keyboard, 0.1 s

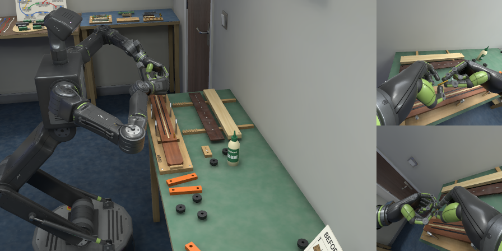R -141 741 1758, -18 33 93, 98 -3 20, 0, tips 15 39 125, 16 54 126, 7 45 63, -10 43 56, -22 42 51. L -143 755 1778, 14 71 -69, -98 0 -19, 6, tips 17 -32 107, 18 -62 108, 7 -44 73, -10 -40 64, -21 -39 56. Base. Camera 916, 0 48 87, 100 0 0

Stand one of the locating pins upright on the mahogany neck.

R> middle 0 0 1 ring 0 -1 1 little 0 0 1 L> r2 w2 little 0 0 2
